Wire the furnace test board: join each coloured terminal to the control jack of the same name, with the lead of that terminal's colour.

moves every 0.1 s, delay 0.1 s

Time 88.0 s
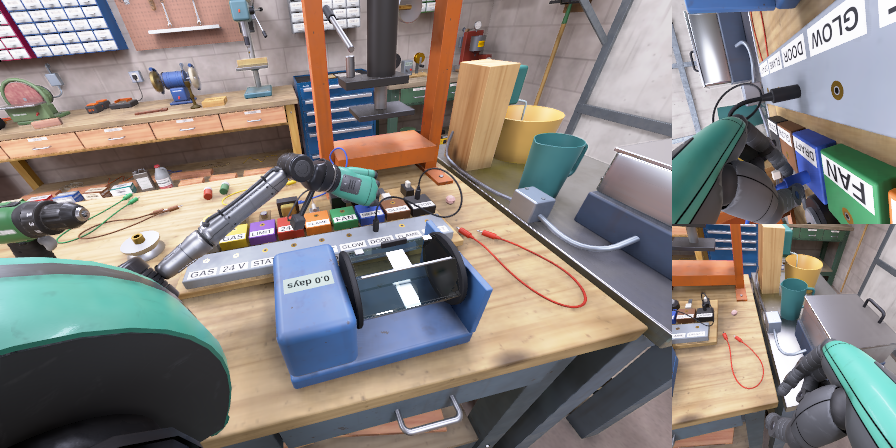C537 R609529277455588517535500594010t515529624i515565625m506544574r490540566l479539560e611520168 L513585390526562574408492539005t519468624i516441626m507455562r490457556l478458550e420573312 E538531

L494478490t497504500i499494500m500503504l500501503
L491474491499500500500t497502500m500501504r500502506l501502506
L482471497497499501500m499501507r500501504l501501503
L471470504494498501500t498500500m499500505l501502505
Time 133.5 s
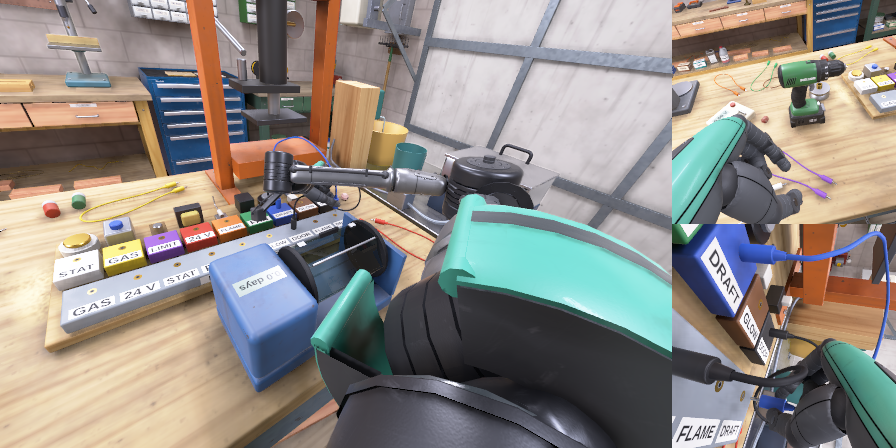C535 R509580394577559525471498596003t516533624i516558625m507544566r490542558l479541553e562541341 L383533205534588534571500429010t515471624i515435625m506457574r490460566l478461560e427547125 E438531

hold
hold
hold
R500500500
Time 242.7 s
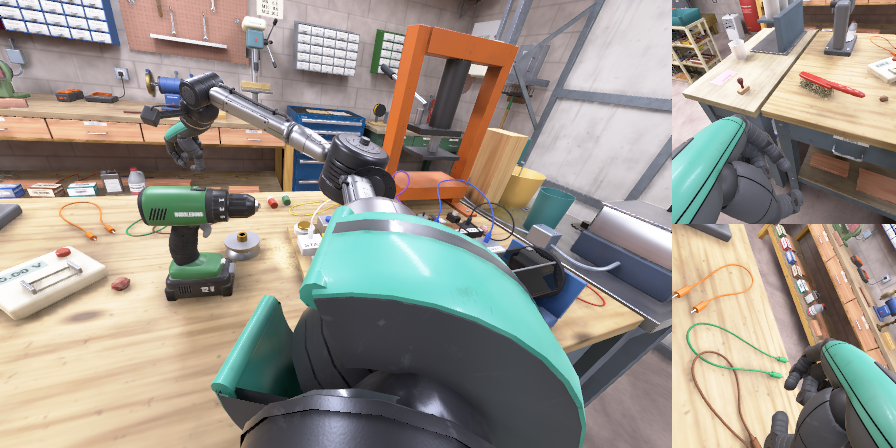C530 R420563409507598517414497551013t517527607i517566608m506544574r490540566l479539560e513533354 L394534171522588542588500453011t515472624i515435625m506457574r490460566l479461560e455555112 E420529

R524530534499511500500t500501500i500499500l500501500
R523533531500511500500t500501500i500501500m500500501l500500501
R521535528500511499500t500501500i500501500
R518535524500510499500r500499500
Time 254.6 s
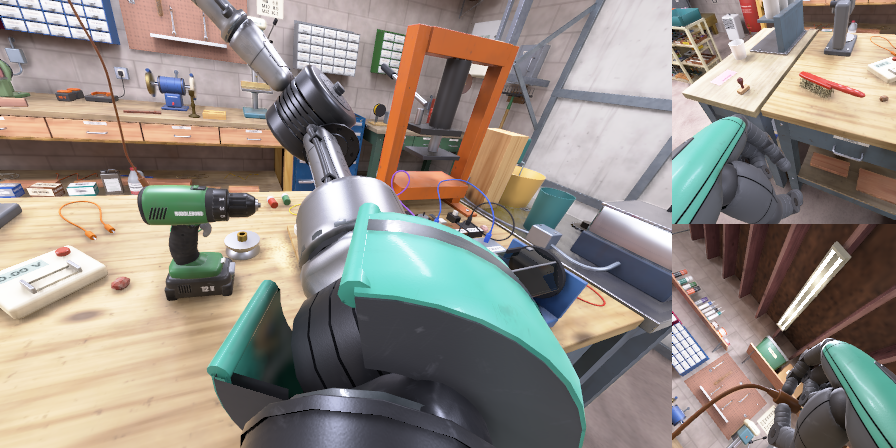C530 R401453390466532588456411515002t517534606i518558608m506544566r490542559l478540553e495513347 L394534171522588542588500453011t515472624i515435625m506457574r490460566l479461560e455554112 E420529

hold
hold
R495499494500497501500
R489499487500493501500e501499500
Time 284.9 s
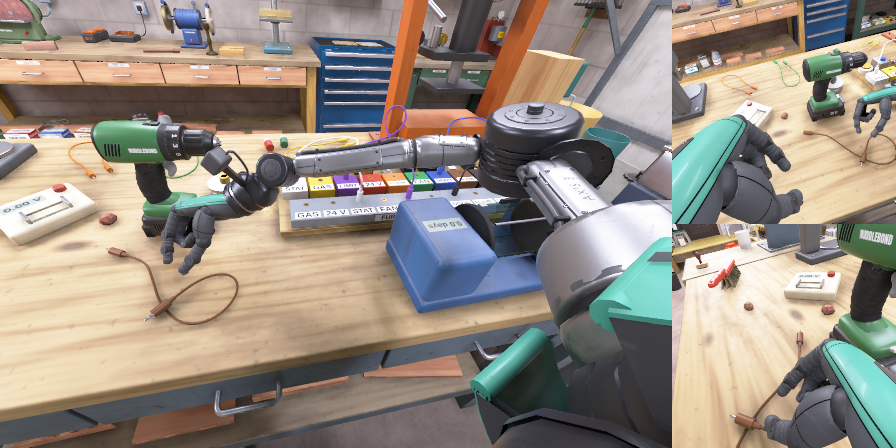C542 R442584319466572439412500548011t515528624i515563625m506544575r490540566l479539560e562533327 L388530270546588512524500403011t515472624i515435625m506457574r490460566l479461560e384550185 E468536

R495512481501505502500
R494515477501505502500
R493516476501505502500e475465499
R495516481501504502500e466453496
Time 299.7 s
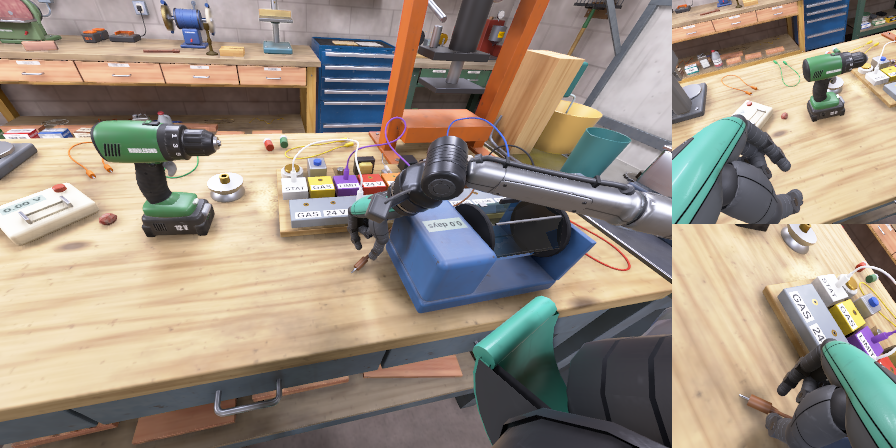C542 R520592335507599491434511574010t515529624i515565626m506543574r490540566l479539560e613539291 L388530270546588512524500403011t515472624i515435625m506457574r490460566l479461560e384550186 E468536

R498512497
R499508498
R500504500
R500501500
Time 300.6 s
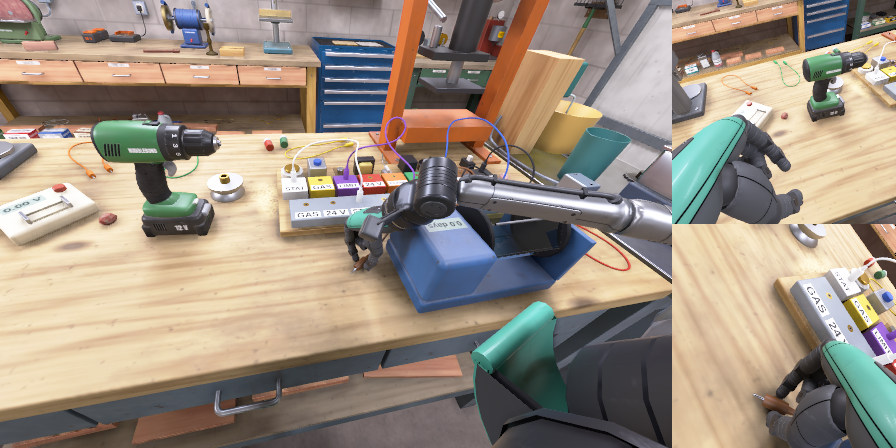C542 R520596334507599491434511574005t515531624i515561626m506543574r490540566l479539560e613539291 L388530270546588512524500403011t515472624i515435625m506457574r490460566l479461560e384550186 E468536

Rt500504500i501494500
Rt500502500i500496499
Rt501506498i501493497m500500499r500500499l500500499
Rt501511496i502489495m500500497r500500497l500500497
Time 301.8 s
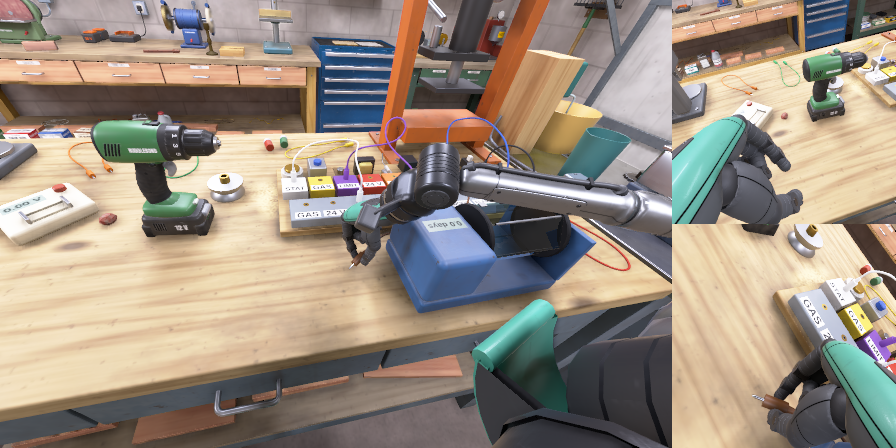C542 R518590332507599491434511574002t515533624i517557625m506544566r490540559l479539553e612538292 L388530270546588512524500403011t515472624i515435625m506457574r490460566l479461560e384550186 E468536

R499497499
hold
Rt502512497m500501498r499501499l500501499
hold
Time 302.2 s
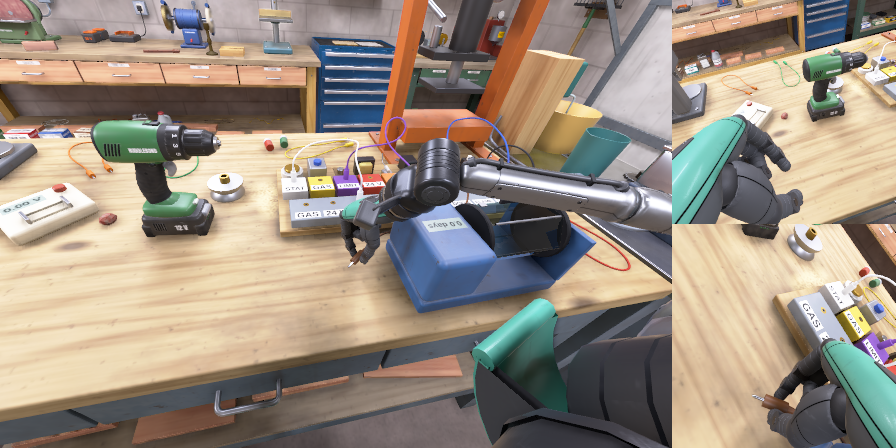C542 R517589332507599491434511574002t515533624i517557625m506544564r490541557l479540552e612538293 L388530270546588512524500403011t515472624i515435625m506457574r490460566l479461560e384550186 E468536

R498500499498497502500
R496501498497493505500t502512496m500501500r500502499l500501499
R494501497495490507500
R493501496494488508500
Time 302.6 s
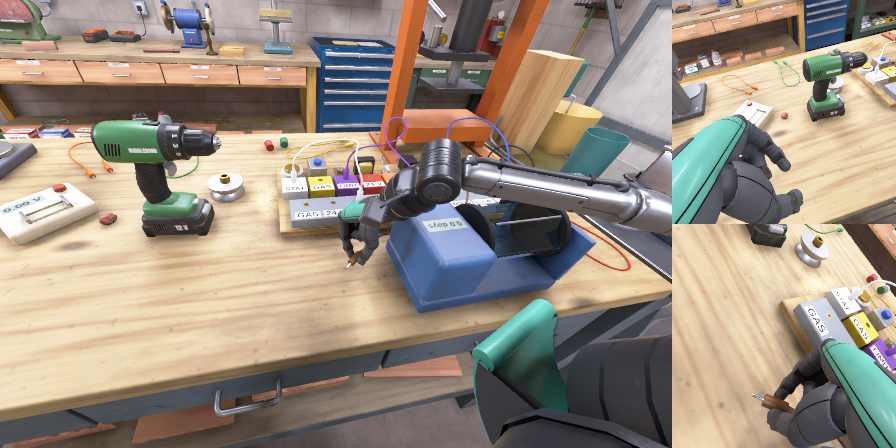C542 R515589331502599487427510568003t515534624i517557625m506545563r490543556l478542551e613538292 L388530270546588512524500403011t515472624i515435625m506457574r490460566l479461560e384550186 E468536

R492501496493487508500
R491501496492486508500
R491501496491486508500
R491501497491486508500
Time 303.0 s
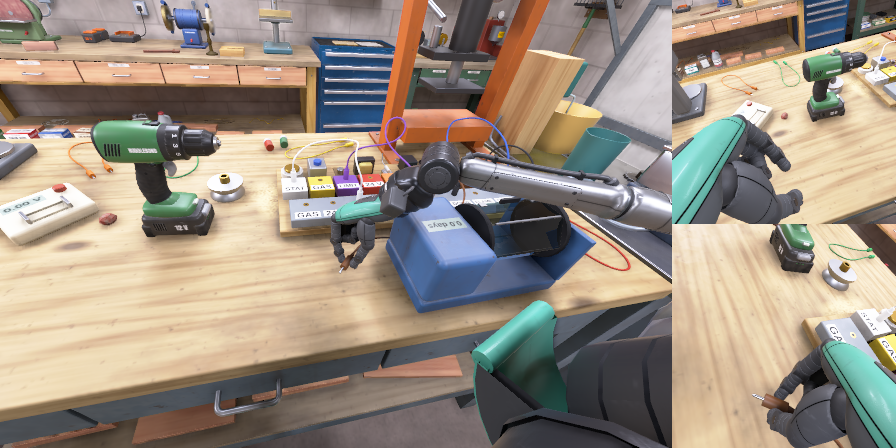C542 R511590329494597475414508550003t515534624i517557625m506545563r490543556l478542550e612537293 L388530270546588512524500403011t515472624i515435625m506457574r490460566l479461560e384550186 E468536

R491501497491486508500
R490501496490486507500
R490501496490486506500
R490501496490486505500
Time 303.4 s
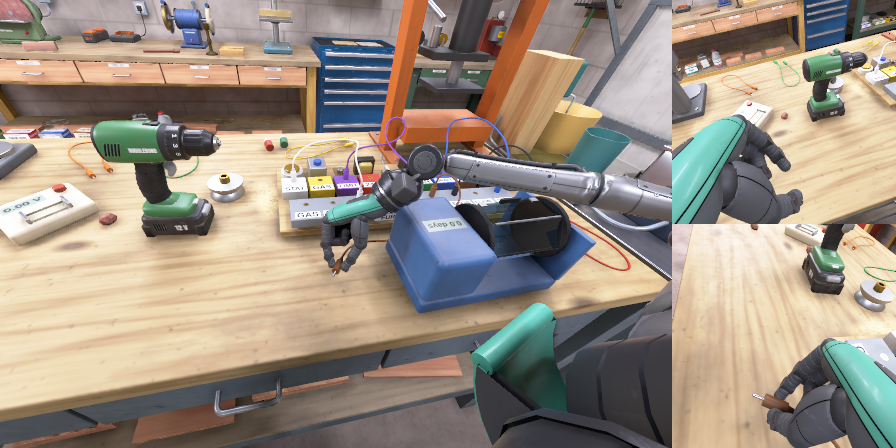C542 R507590327491591460405504530003t515534624i517557625m506545563r490543556l478542550e607535300 L388530270546588512524500403011t515472624i515435625m506457574r490460566l479461560e384550186 E468536

R490502496490486505500
R490502496489486504500
R490502496489486503500e477491523
R489501497489486503500e475494522
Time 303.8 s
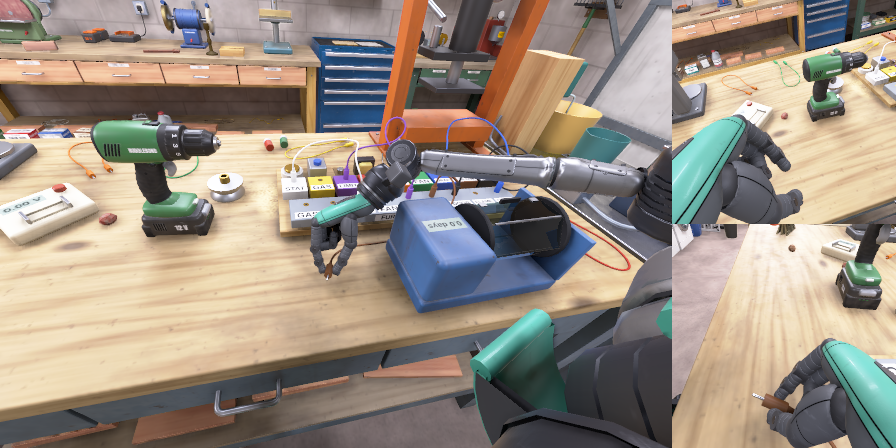C542 R503591324496583444400501509003t515534624i517557625m506545563r490543556l478542550e599532310 L388530270546588512524500403011t515472624i515435625m506457574r490460566l479461560e384550185 E468536

R489501497489486503500e472500522
R489502495489486502500
R489502495489486501500
R490503496490487500500e469510518
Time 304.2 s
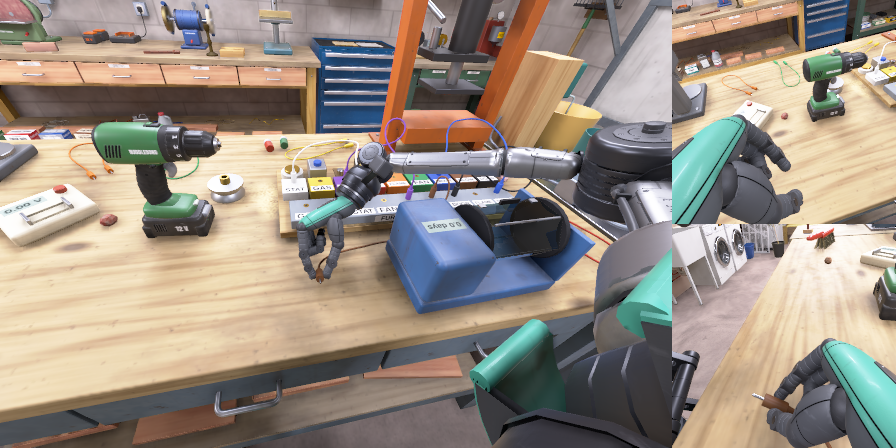C541 R498591322507573432401498487003t516534624i517557625m506545563r490543556l478542550e586533319 L388530270546588512524500403011t515472624i515435625m506457574r490460566l479461560e384550185 E468536

R492505497492489500500e475513513
R494508497494492500500e481512509
R497509498497496500500e490510504
R500510499
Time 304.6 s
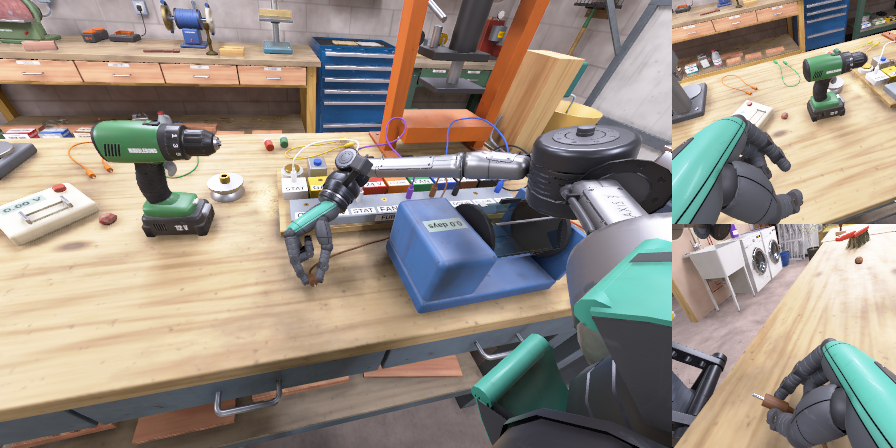C542 R496594321516566427403496475003t516534624i517557625m506545563r490543556l478542550e578538323 L388530270546588512524500403011t515472624i515435625m506457574r490460566l479461560e384550185 E468536

R501510500500500500500
R500510500t502512497i501490497
R500506500
R500501500
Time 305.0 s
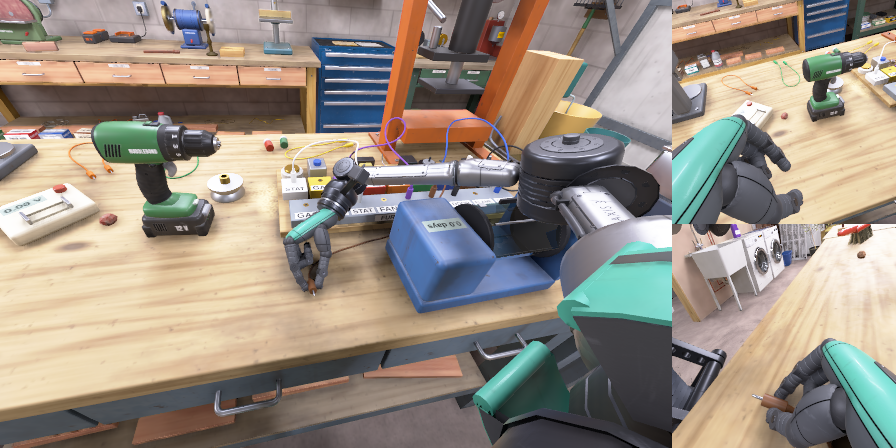C541 R496597321516566426403496475002t517534624i516558626m506545563r490543556l478542550e577539323 L388530270546588512524500403011t515472624i515435625m506457574r490460566l479461560e384550186 E468536

R500493500
R500484500i502488496
R501480500
R501481499
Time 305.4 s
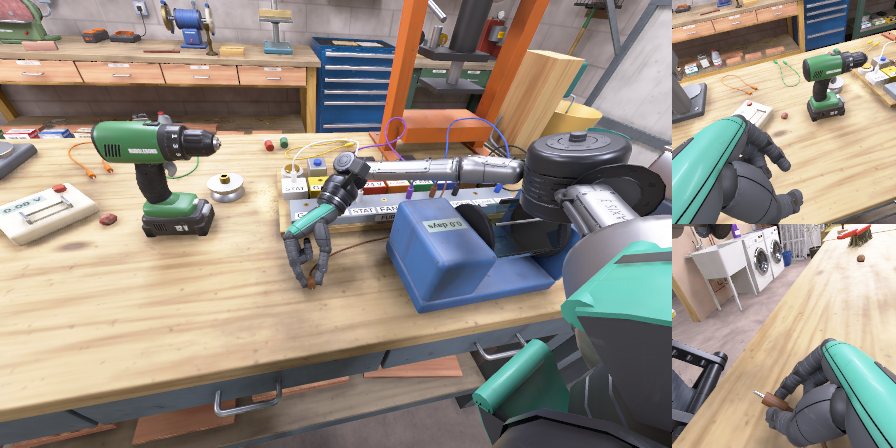C542 R496592321516566427403496475002t517534624i516558626m506545563r490543556l478542550e578538322 L388530270546588512524500403011t515472624i515435625m506457574r490460566l479461560e384550185 E468536

R500488499
hold
hold
hold
Rt499511496
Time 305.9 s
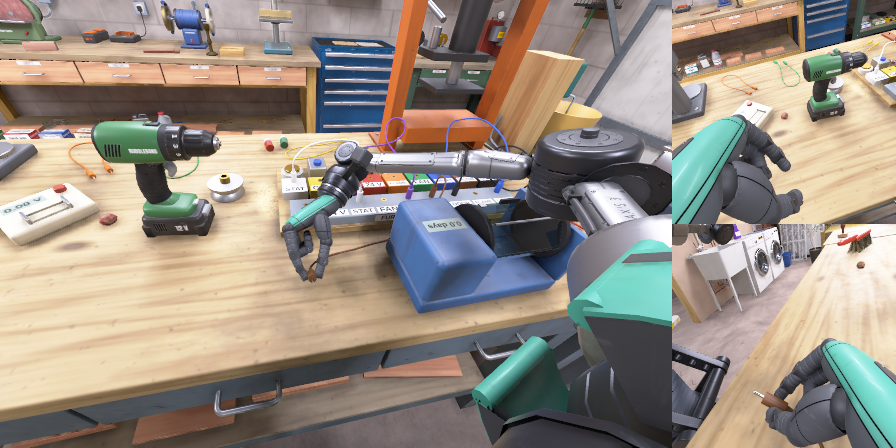C542 R496589321516566427403496475002t517534624i517558626m506545563r490543556l478542550e579537322 L388530270546588512524500403011t515472624i515435625m506457574r490460566l479461560e384550185 E468536

R500499500
hold
hold
R500500500
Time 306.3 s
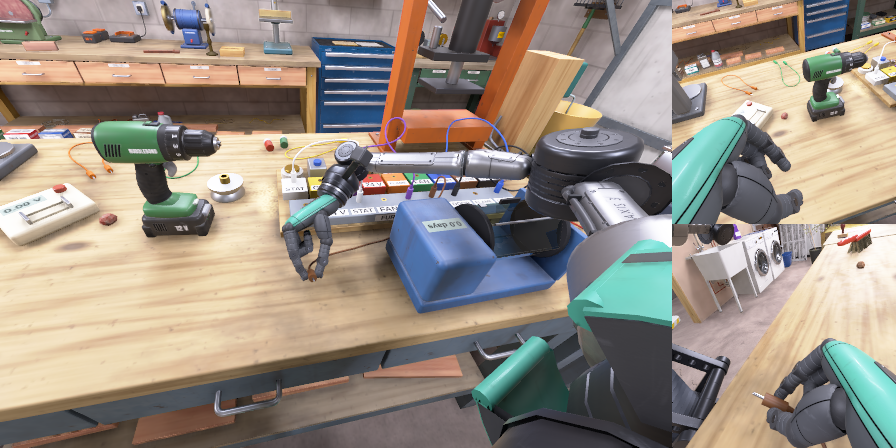C541 R496589321516566427403496475002t516534624i517558626m506545563r490543556l478542550e579537322 L388530270546588512524500403011t515472624i515435625m506457574r490460566l479461560e384550185 E468536

R500506500
R500516500
R500520500
R500517500
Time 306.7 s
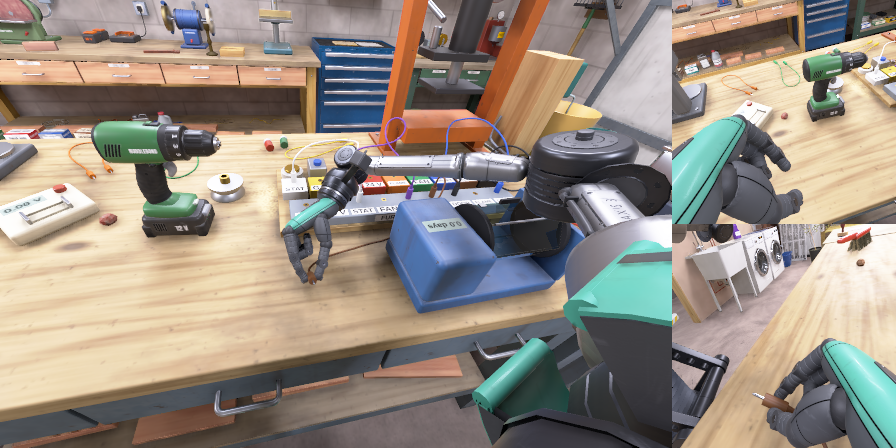C541 R496592321516566427403496475002t516534624i517558626m506545563r490543556l478542550e578538323 L388530270546588512524500403011t515472624i515435625m506457574r490460566l479461560e384550186 E468536

R501513500
R501510499
R500508499
R501508499
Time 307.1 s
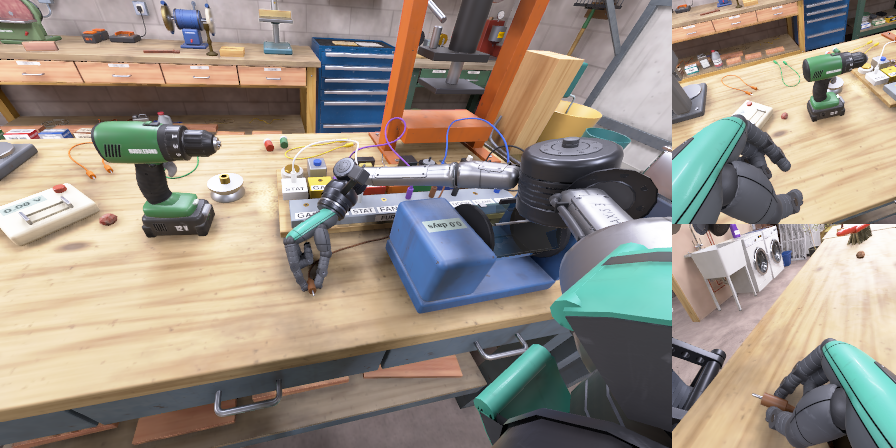C541 R496597322516566426403496476002t518534624i517557626m506545563r490543556l478542550e577541323 L388530270546588512524500403011t515472624i515435625m506457574r490460566l479461560e384550186 E468536

hold
hold
R501496499
R501485500
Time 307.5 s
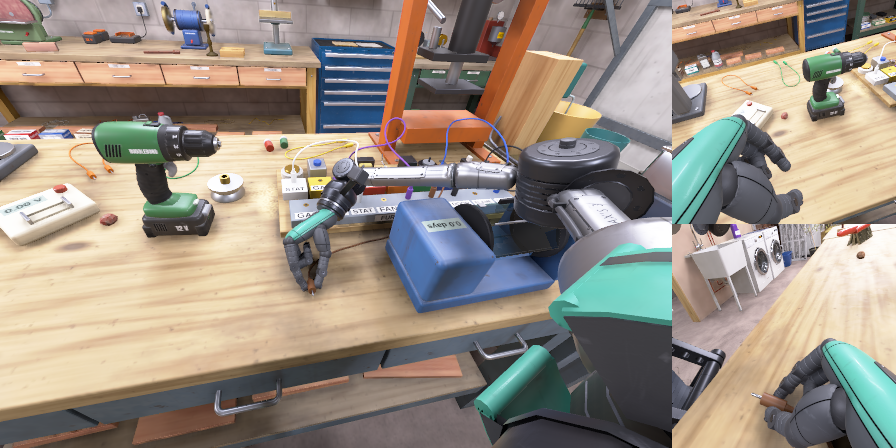C541 R496597321516566427403496475002t517534624i517557626m506545563r490543556l478542550e577540323 L388530270546588512524500403011t515472624i515435625m506457574r490460566l479461560e384550186 E468536

R501473505502504501500
R502470511505508501500t501509497i501489496
R504474517507511501500
R504482521508513500500
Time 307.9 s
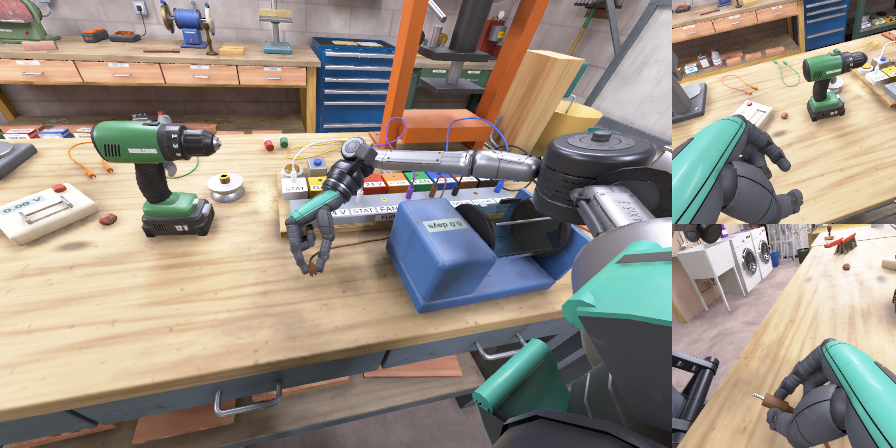C541 R496586326508571430401497485003t516533624i516557626m506545563r490543556l478542550e583537320 L388530270546588512524500403011t515472624i515435625m506457574r490460566l479461560e384550186 E468536

R504487523508514500500t501511497
R503488523509514500500
R503488522509514499500i502489496
R503488522509514499500e512491492
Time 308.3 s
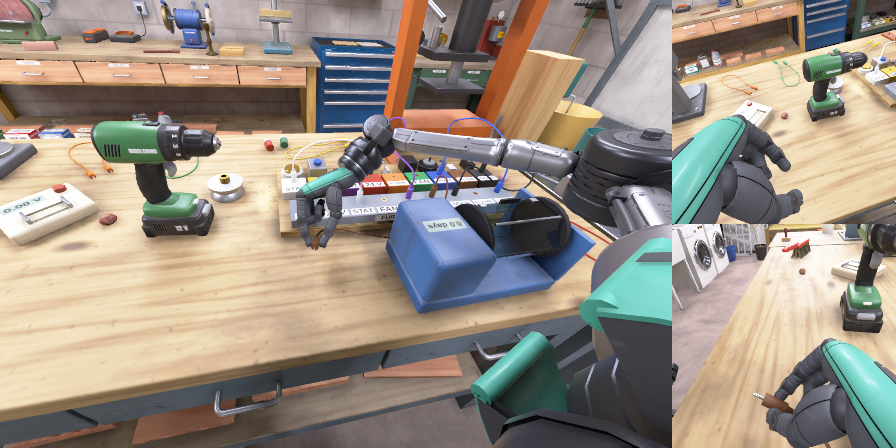C542 R497581336495579439400498506003t516533624i516557626m506545563r490543556l478542550e590534316 L388530270546588512524500403011t515472624i515435625m506457574r490460566l479461560e384550185 E468536

R503488522509514499500t502512497
R503488522509514498500
R503489522509514497500
R502488522508514497500
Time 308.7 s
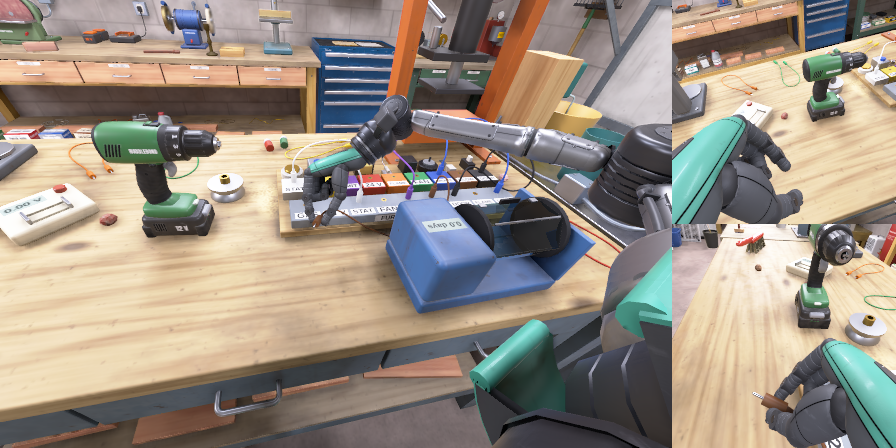C541 R498577346486587453404499527003t517533624i516557626m506545563r490543556l478542550e594531313 L388530270546588512524500403011t515472624i515435625m506457574r490460566l479461560e384550185 E468536

R502488521508514497500
R502489520508513496500
R502491517507511496500
R502494512505508497500
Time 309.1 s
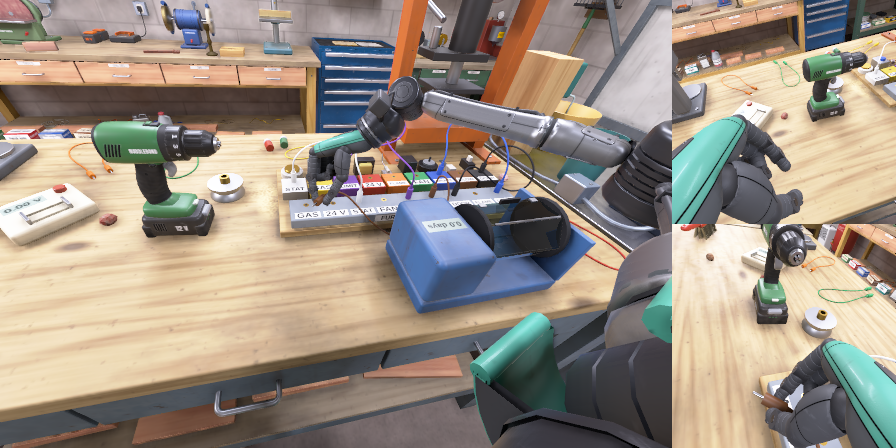C541 R499572355483592466410500545003t517533624i516557626m506545563r490543556l478542550e596530312 L388530270546588512524500403011t515472624i515435625m506457574r490460566l479461560e384550185 E468536

R501497506
R500499502
hold
hold
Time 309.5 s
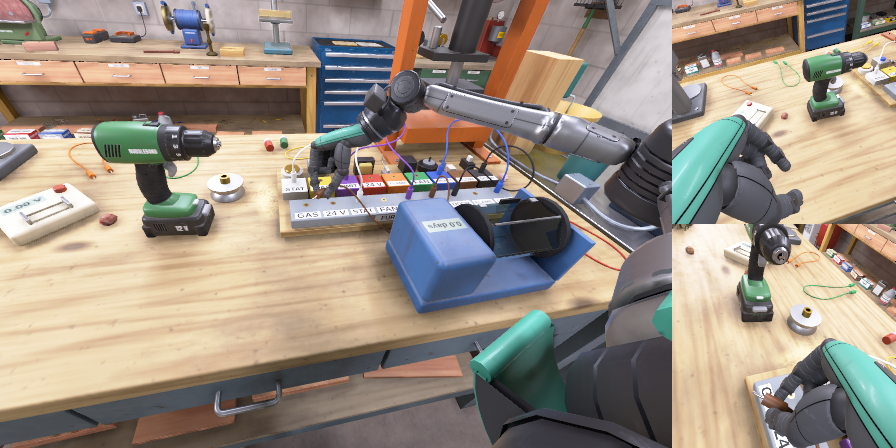C541 R499572357483593468412500547003t517533624i516557626m506545563r490543556l478542550e596530311 L388530270546588512524500403011t515472624i515435625m506457574r490460566l479461560e384550185 E468536

R503490500497499502500
R506479501494497504500
R510468503490495505500
R513463503487494505500
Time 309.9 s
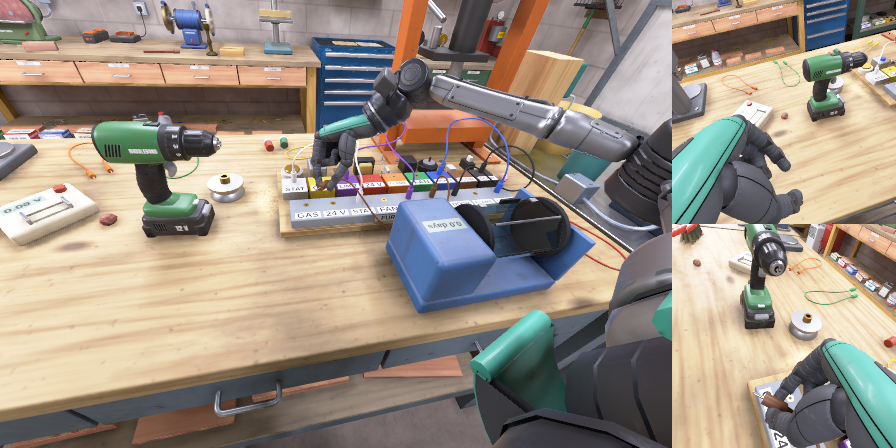C541 R501563358480589460410499544003t517533624i516557626m506545563r490543556l478542550e596529312 L388530270546588512524500403011t515472624i515435625m506457574r490460566l479461560e384550186 E468536

R518465501486493506500
R524472498485492506500
R532483494485492506500
R539493490484493506500
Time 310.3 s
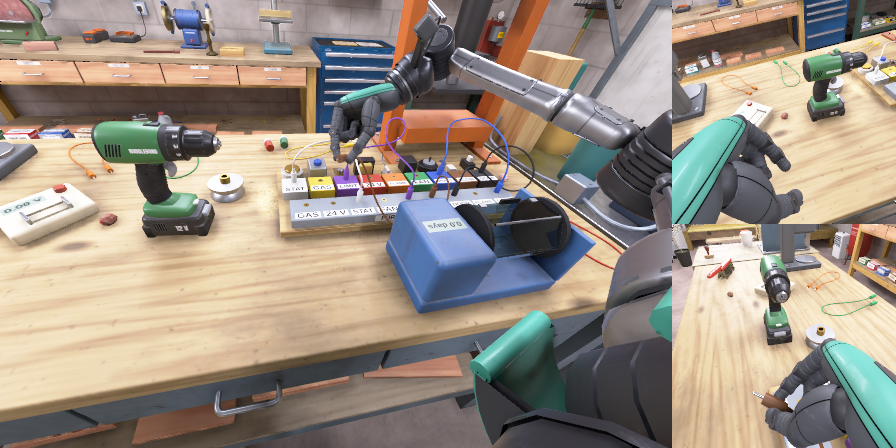C541 R509551357478578442406500535003t517533624i516557626m506545563r490543556l478542550e594528313 L388530270546588512524500403011t515472624i515435625m506457574r490460566l479461560e384550185 E468536

R544499488484493505500
R546502487484492504500
R546504487484492504500
R545505487484493503500
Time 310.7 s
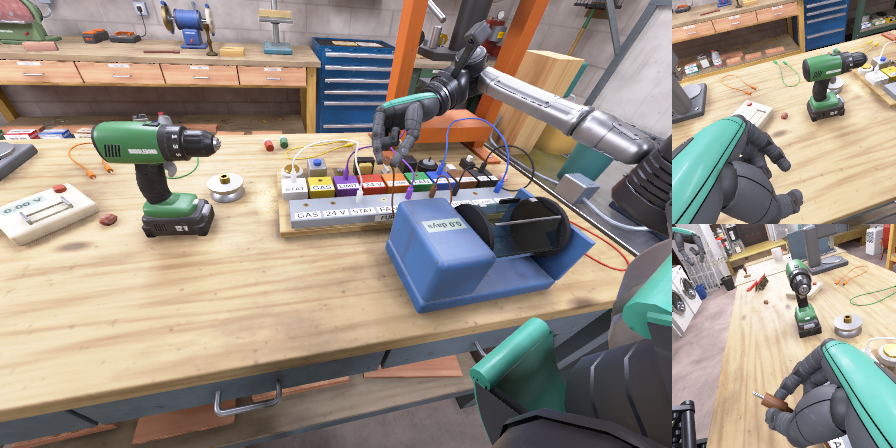C541 R531550350480559421403499524003t517533624i516557626m506545563r490543556l478542550e599532309 L388530270546588512524500403011t515472624i515435625m506457574r490460566l479461560e384550185 E468536

R543506487484493503500
R539509488486493502500
R526516492491495501500
R511523497
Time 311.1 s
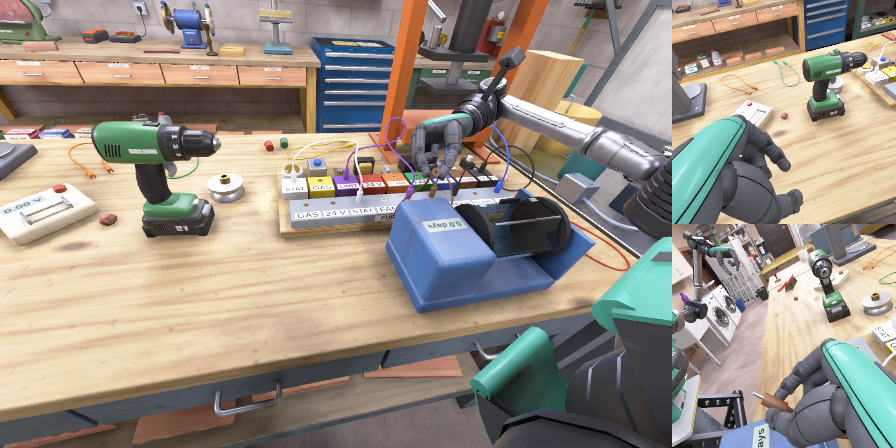C541 R547554345485542410401499516003t517533624i516557626m506545563r490543556l478542550e602534307 L388530270546588512524500403011t515472624i515435625m506457574r490460566l479461560e384550185 E468536

R502523499498499499500
R500519500e498500503
R500514500t502512496e498498502
R500510500
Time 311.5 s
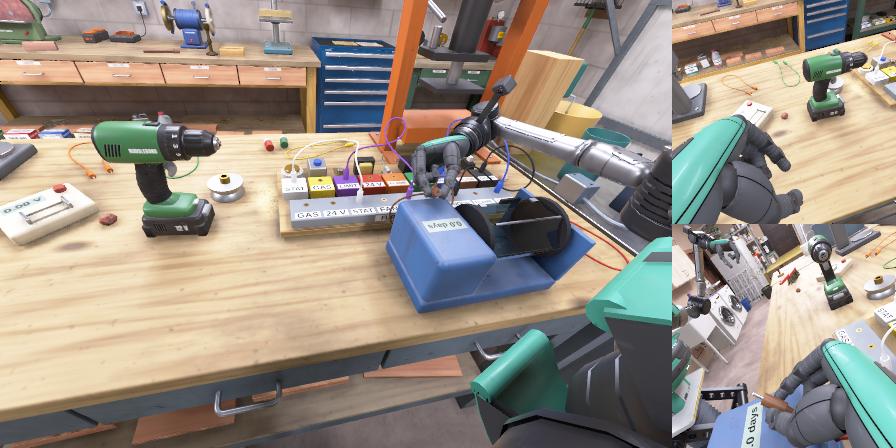C542 R547562345486540410401500515003t517534624i516557626m506545563r490543556l478542550e601534307 L388530270546588512524500403011t515472624i515435625m506457574r490460566l479461560e384550185 E468536

R500506499
hold
Rt499511497i502488496
hold
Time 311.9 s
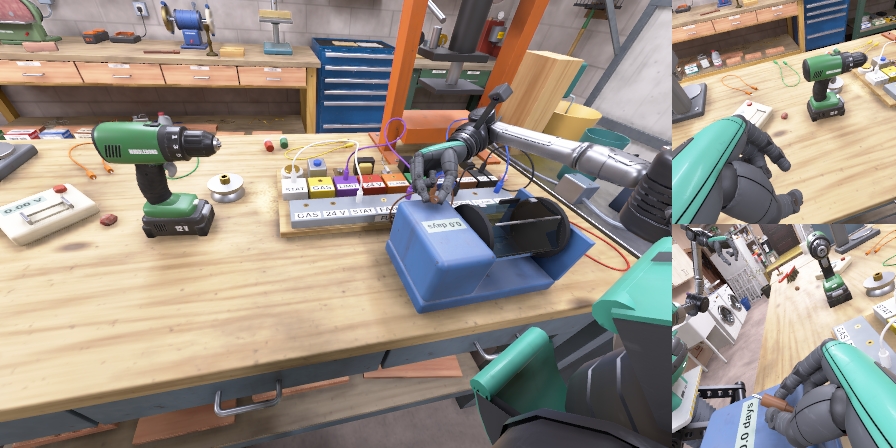C541 R547564345486541410401500515003t517534624i516557626m506545563r490543556l478542550e601535307 L388530270546588512524500403011t515472624i515435625m506457574r490460566l479461560e384550185 E468536

hold
R500502500
R500504500
R500505500
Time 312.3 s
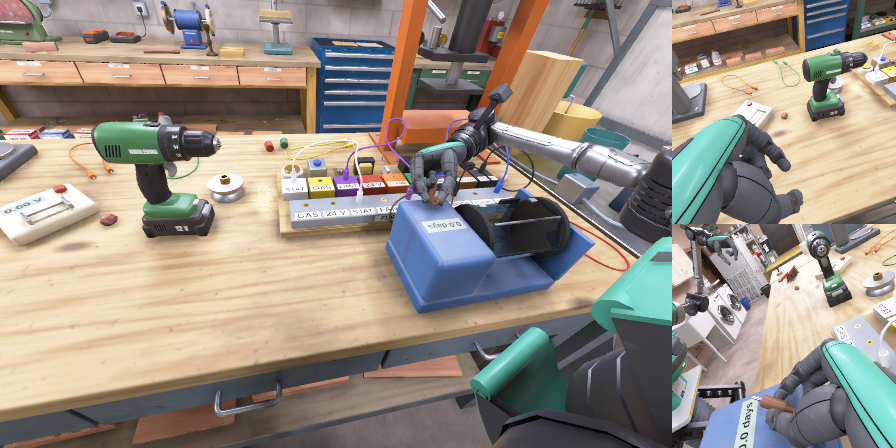C541 R547564345486541410401500515003t517533625i517557626m506545563r490543556l478542550e601535308 L388530270546588512524500403011t515472624i515435625m506457574r490460566l479461560e384550186 E468536

R500504500
hold
R500500501
R501493502
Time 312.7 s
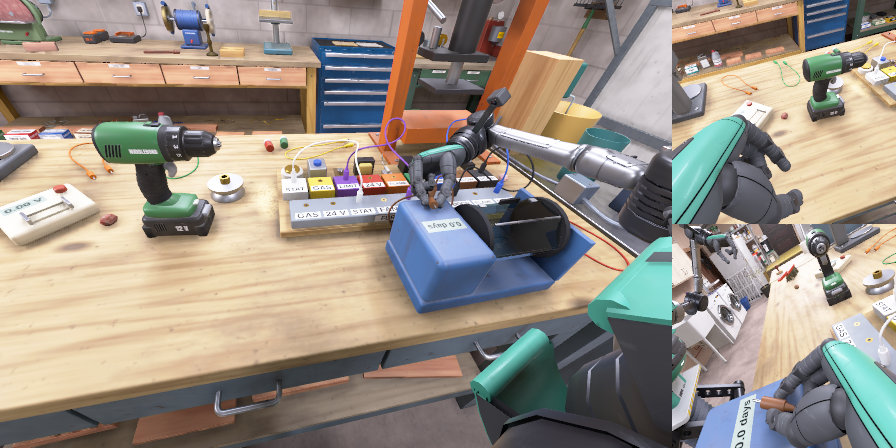C541 R547565345486541410401500515003t516533625i517557626m506545563r490543556l478542550e601535308 L388530270546588512524500403011t515472624i515435625m506457574r490460566l479461560e384550186 E468536

R501486503
R500480504
R500478505
R500480504
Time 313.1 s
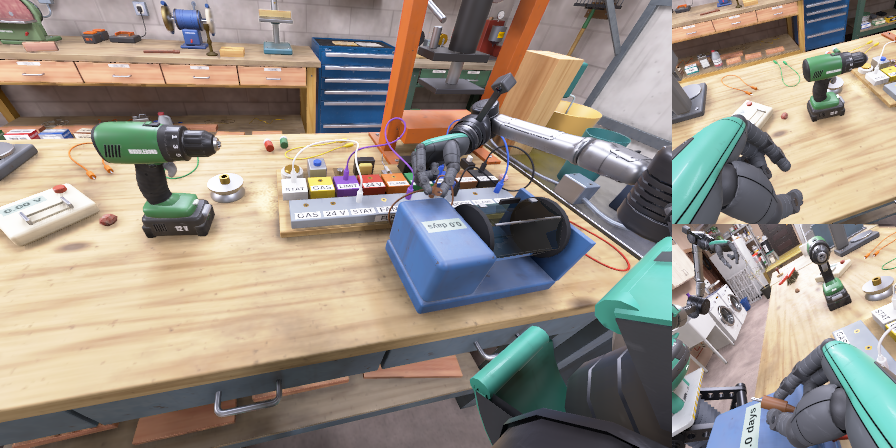C541 R548558347486541410401500515003t516533625i517557626m506545563r490543556l478542550e600534308 L388530270546588512524500403011t515472624i515435625m506457574r490460566l479461560e384550185 E468536

R500484503
R500491502
hold
hold
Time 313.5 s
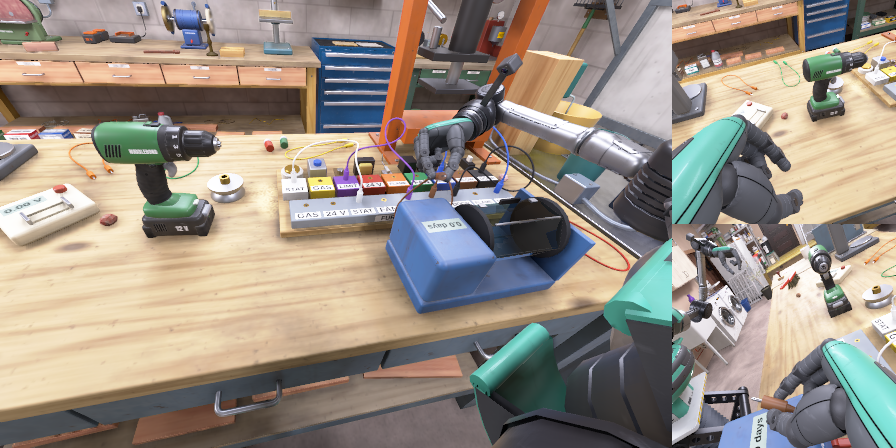C541 R547554347486541410401500515003t516533625i517557626m506545563r490543556l478542550e599533309 L388530270546588512524500403011t515472624i515435625m506457574r490460566l479461560e384550185 E468536

hold
R504497504504502500500
R508493508508503499500
R512490512512505498500
R514489515515506497500
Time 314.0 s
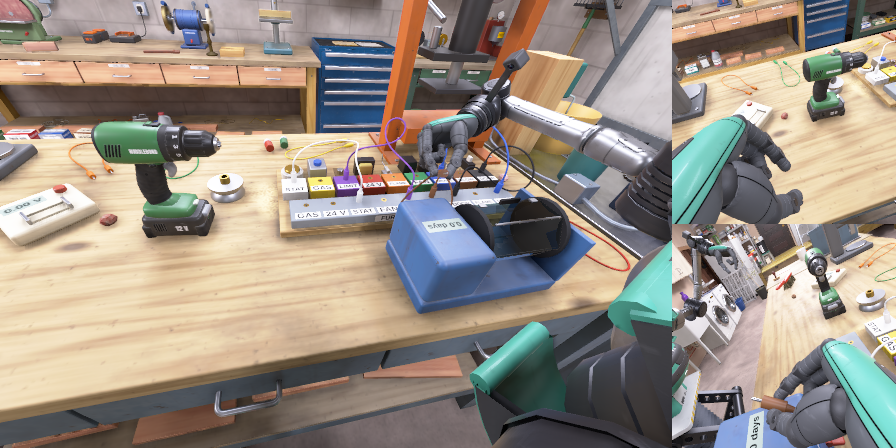C541 R549552349484546412402500517003t516533625i517557626m506545563r490543556l478542550e600533308 L388530270546588512524500403011t515472624i515435625m506457574r490460566l479461560e384550185 E468536

R515487517517507497500
R515488518518507496500
R516489518517507495500
R515489517517507495500
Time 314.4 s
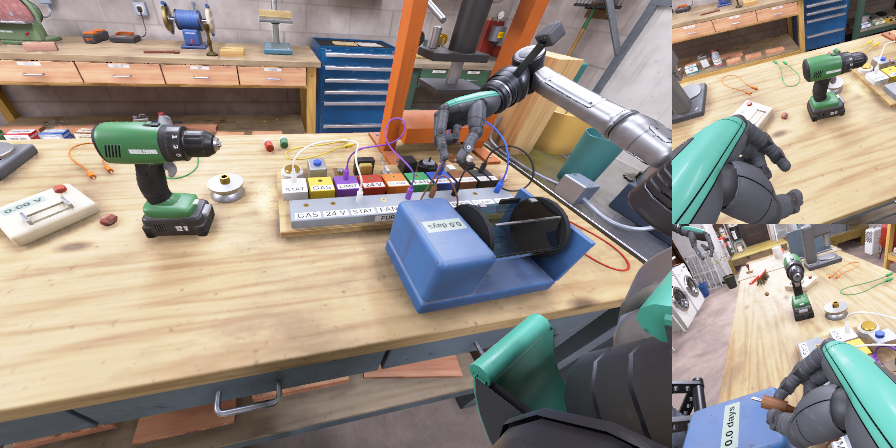C541 R556548358479569431404499528003t516533625i517557626m506545563r490543556l478542550e602531306 L388530270546588512524500403011t515472624i515435625m506457574r490460566l479461560e384550185 E468536

R515490517517507495500
R515492517517508494500
R515493517516508493500
R515493517516507493500
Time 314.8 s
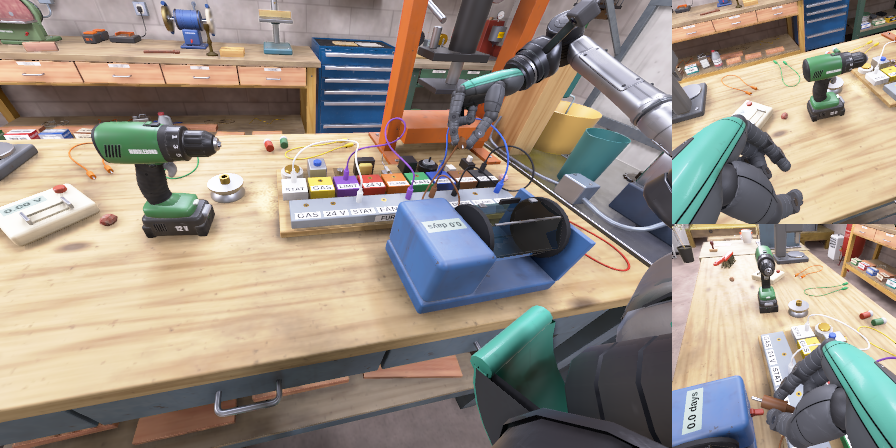C541 R563545367478585452408498539003t516533625i517557626m506545563r490543556l478542550e604530304 L388530270546588512524500403011t515472624i515435625m506457574r490460566l479461560e384550185 E468536

R515494518516507493500
R515496518516507492500
R515497518516507492500
R514498518516507492500
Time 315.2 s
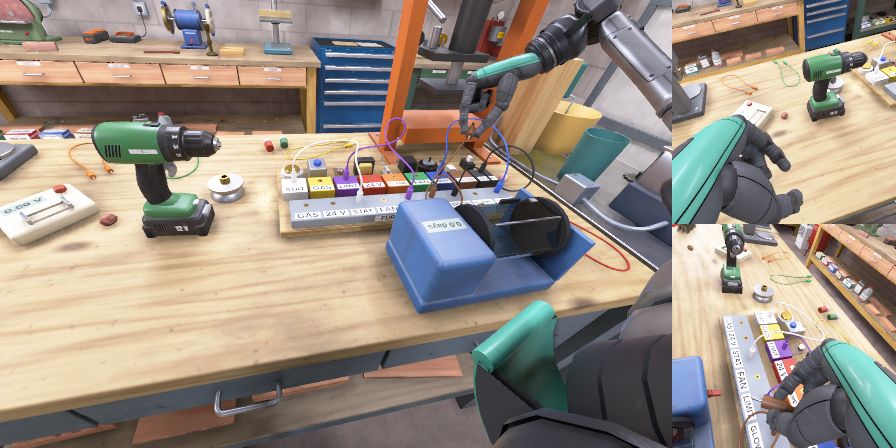C541 R569543376485596476412498548003t516533625i517557626m506545563r490543556l478542550e606530301 L388530270546588512524500403011t515472624i515435625m506457574r490460566l479461560e384550185 E468536

R514499518515508491500
R514500518515508490500
R513501518515507490500
R513503518515507490500
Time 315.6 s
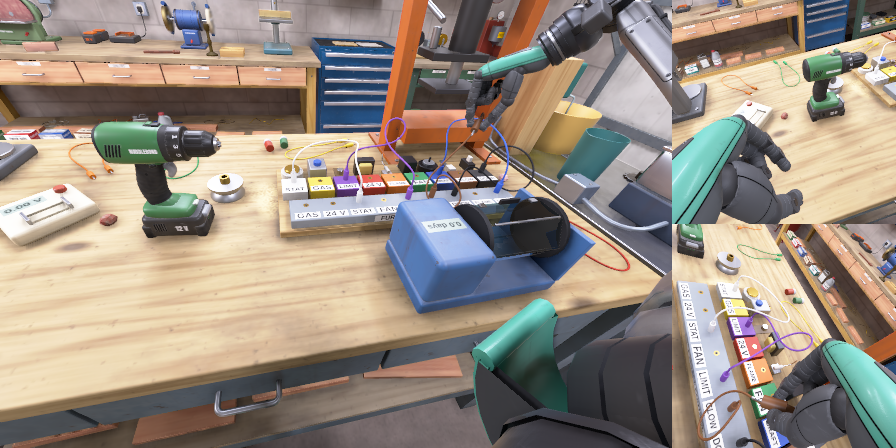C541 R576543385497600499418498558003t516533625i517557626m506545563r490543556l478542550e609531298 L388530270546588512524500403011t515472624i515435625m506457574r490460566l479461560e384550185 E468536

R512505518514508490500
R512506517514508489500
R511508516514507489500
R510510515513507488500e506507492
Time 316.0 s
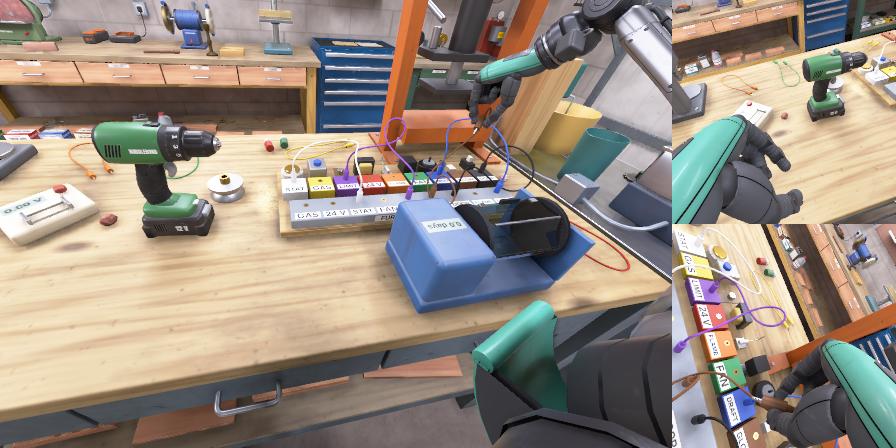C541 R582545393513597520425497566003t516533625i517557626m506545563r490543556l478542550e611533295 L388530270546588512524500403011t515472624i515435625m506457574r490460566l479461560e384550185 E468536

R509511515513508488500e505508493
R509514515513508488500e504508493 Le500501501
R507516515512508487500
R506518514512508487500
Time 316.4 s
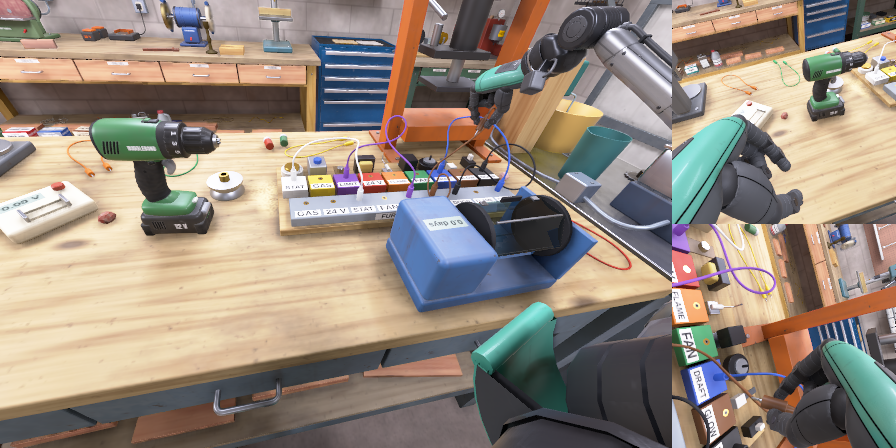C542 R587550400533588535432497574003t516533625i517557626m506545563r490543556l478542550e613535292 L388530270546588512524500403011t515472624i515435625m506457574r490460566l479461560e384550186 E468536

R506522512511507487500
R505522512511507487500
R504522513511507487500
R504522513510507487500
